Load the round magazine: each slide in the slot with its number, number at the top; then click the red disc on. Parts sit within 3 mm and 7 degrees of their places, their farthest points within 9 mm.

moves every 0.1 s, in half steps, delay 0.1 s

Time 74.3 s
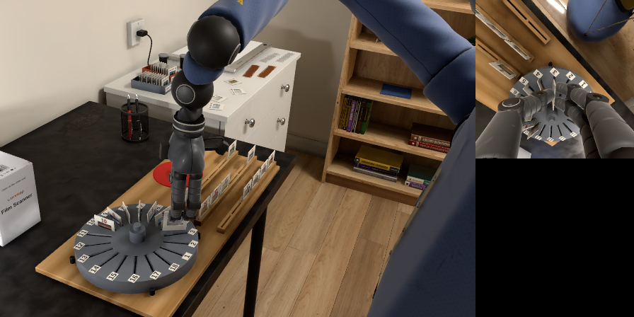C529 R481648455492600495528498404000t500489676i515509678m485508678e548524542

hold
R499498498
hold
hold
hold
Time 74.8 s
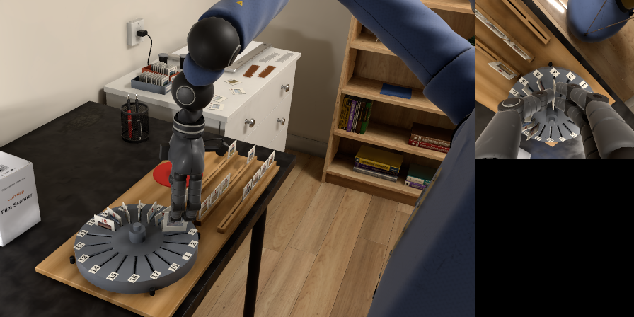C529 R481648455492600495528498404000t500489676i515509678m485508678e548525542

R503500497
R505504496502496499500
R505508496
R506508498
R502508499501500497500
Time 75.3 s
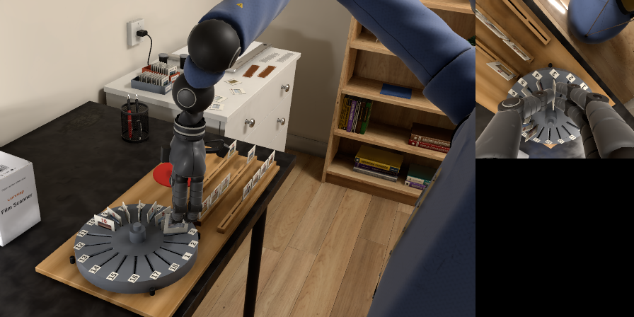C529 R482649455492600496529498404000t500489676i515509678m485508678e547525541

R497508497502500493500
R494508495501502491500
R494508495502502493500
R495508497503500495500
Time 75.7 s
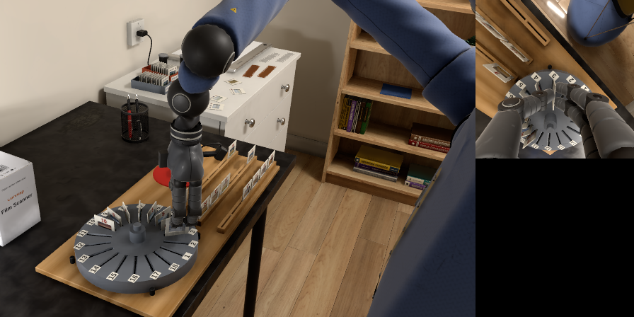C529 R482652455496600497529498404000t500489676i515509678m485508678e545526540

R497508499503500495500e487500485
R497508499
R499510498501500497500
R499510498
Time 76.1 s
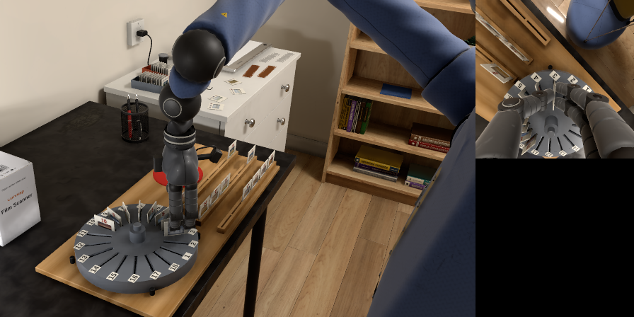C529 R481654455500600498529498404000t500489676i515509678m485508678e542526537

R499506498
R501502497
hold
hold
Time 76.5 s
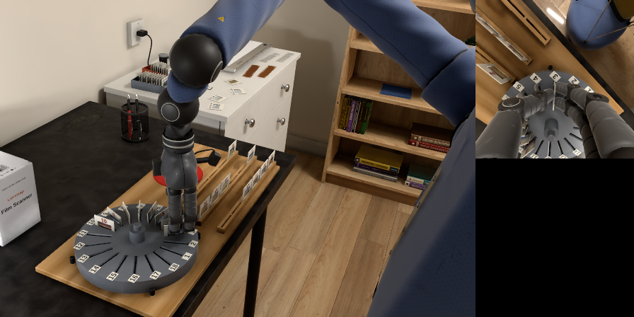C529 R481656455501600498529498404000t500489676i515509678m485508678e541528537

Rm500493497
Rt500505498i500497498m500496498
Rt500499500i500501500m500501500
Rt500498500i500502500m500502500
Rt500497500i500503500m500503500
Rt500496500i500504500m500504500
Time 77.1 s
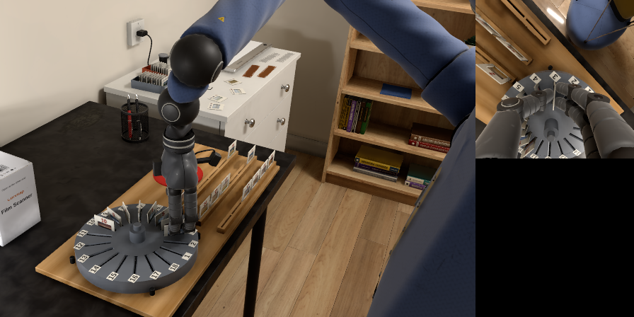C529 R481656455501600498529498404001t500487676i515511678m485510678e541528537

hold
Ri500503500m500504500
Ri500502500m500503500
R499494498t500499500i500502500
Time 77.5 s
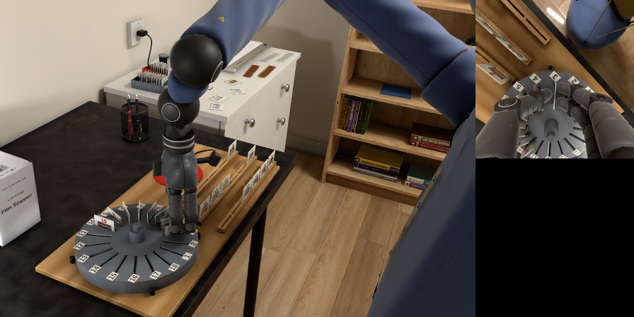C529 R481656455501600498529498404008t500484676i515514678m485514678e541528537

R499486498
R501476504500496500500
R502466512500488500500
R501468531501474502500
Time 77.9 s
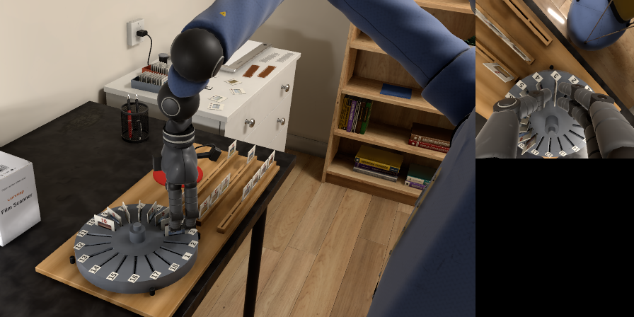C529 R481652456501600498531498405010t500483676i515516678m485516678e543526537

R499474551503458501500
R498486568502444499500e538476521
R498494580502434499500e544478526
R499500584503432501500e543484530
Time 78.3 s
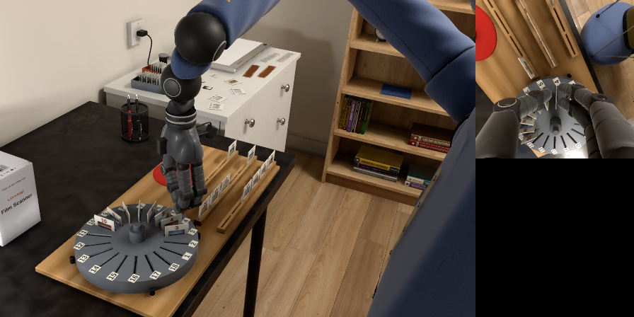C529 R481648468500600499561499421010t500483676i515516678m485516678e550521541

R501504575503440501500e536492528
R499508557501452502500e526498521
R500518540501466502500
R499524523503478501500
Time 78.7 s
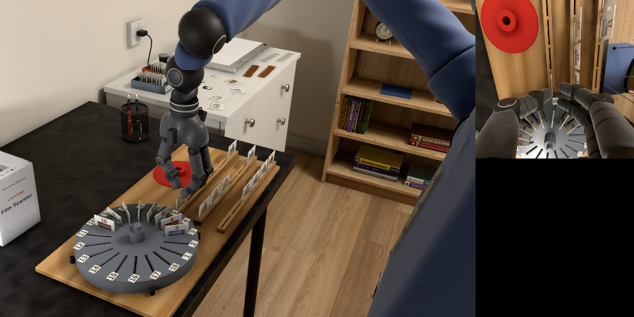C529 R480650483499600500588501452010t500483676i515516678m485516678e558518547

R501528510502488499500
R501522502
R500514500
R502508499501500502500
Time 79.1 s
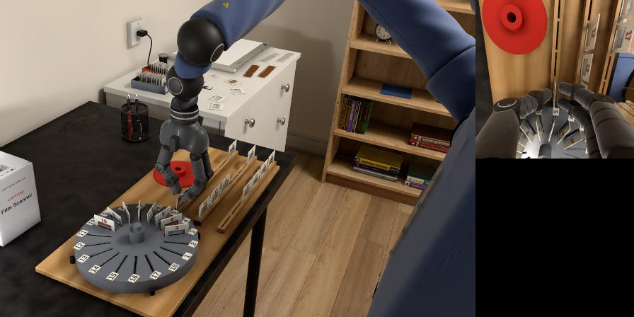C529 R480656486499600500591501459010t500483676i515516678m485516678e558521548

hold
hold
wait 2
R499498498t500504500i500496500m500495500
hold
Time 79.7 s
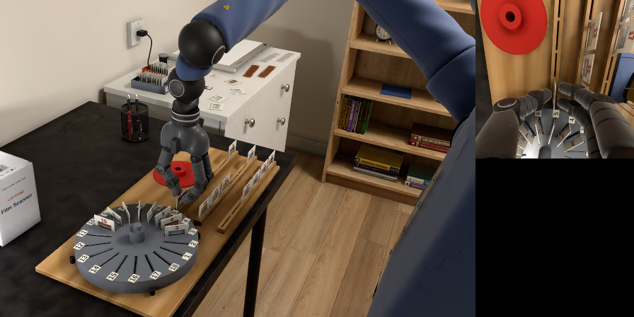C529 R480656486499600500591501460010t500483676i515516678m485516678e558522549

Ri500496500m500495500
Rt500504500i500496500m500495500
Rt500504500i500496500m500495500
Ri500496501
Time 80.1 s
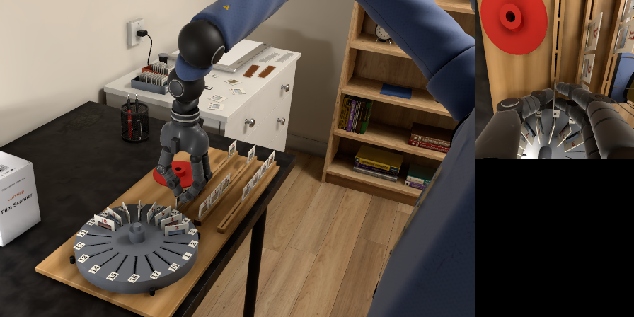C529 R480657486499600500591501459001t500487676i515511678m485510678e558522549

Rt500501500i500499500m500498499
Rt500505497i500497498m500496497
Rt500509495i500494496m500492496
Rt500511495i500492496m500491496
R501494497
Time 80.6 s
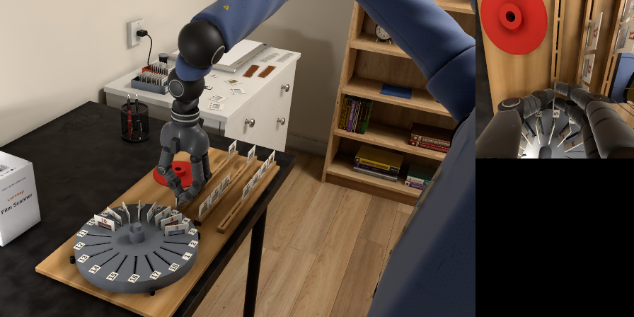C529 R480657486499600500591501459000t500489676i515510677m485509678e558522549

R501484497
R499468498
R499446496e518470492
R500432494500502500500
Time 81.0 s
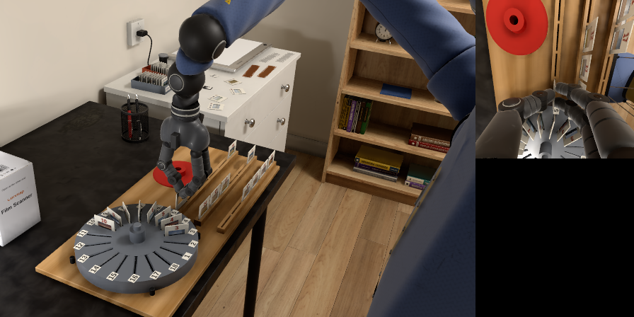C529 R480652486499600500591501459000t500489676i515509677m485509678e559520549

R501436489500508500500
R500452481500516500500
R502474468497528499500
R501486451497540499500
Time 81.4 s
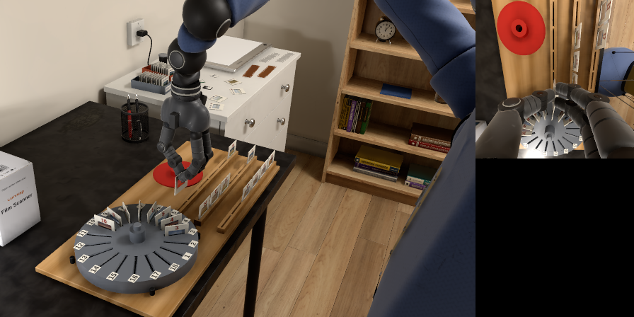C529 R480640484498600500588501452000t500489676i515509677m485509678e563514547

R502494439496552501500e478512490
R503496430497560503500
R504498427497562503500
R505500429497562503500
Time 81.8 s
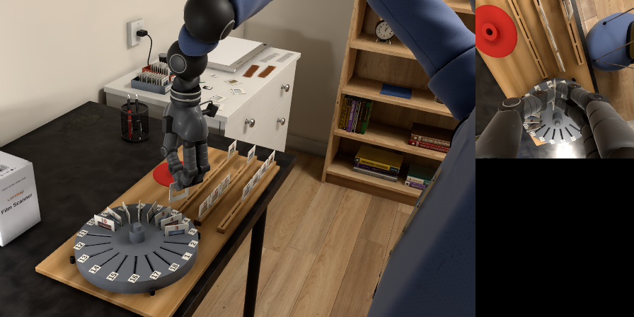C529 R481639472497600498566501425000t500489676i515509677m485509678e559515544

R503500430497562503500e469516487
R505500429495562504500e469512481
R505504436497556503500
R504510446499546503500
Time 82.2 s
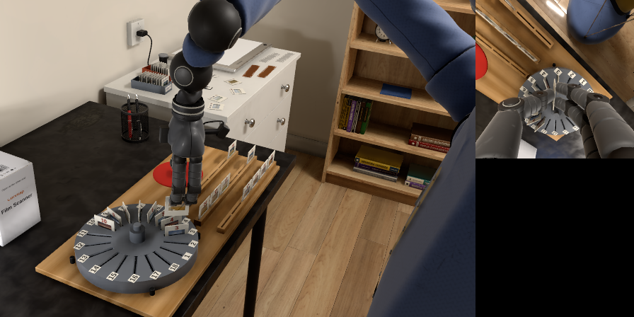C529 R482640456493600497520499402000t500489676i515509677m485509678e552518540

R502518460499534503500
R501526470499526503500
R500526481499516503500
R501522489499508503500
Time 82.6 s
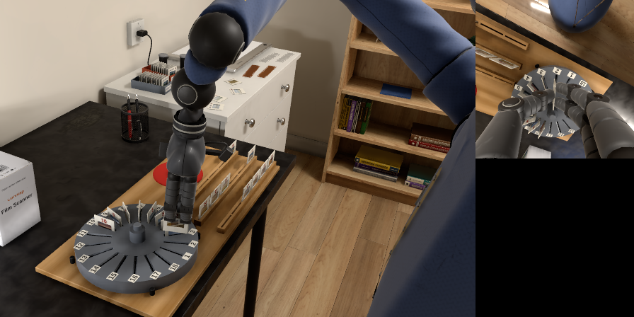C529 R482644448492600499497498400000t500489676i515509677m485509678e545522536

R503514495
R501508496
R501504496
hold
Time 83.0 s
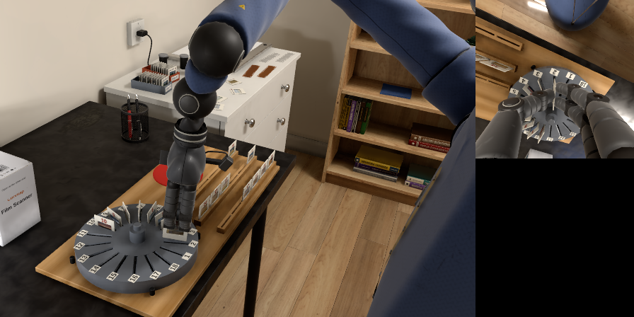C529 R482648447490600498494498400000t500489676i515509677m485509678e543524536

hold
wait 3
R502502499502500499500
R504506501502498499500
R506508498
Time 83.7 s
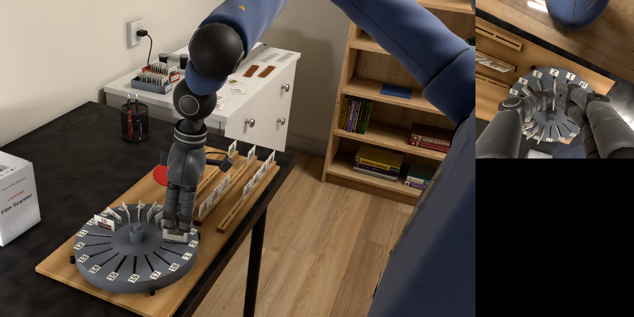C529 R482648447491600499494498400000t500489676i515509677m485509678e542525536

R504508499
R499508498501500496500
R497508497499500492500e490508495
R495508497499500490500e489508493
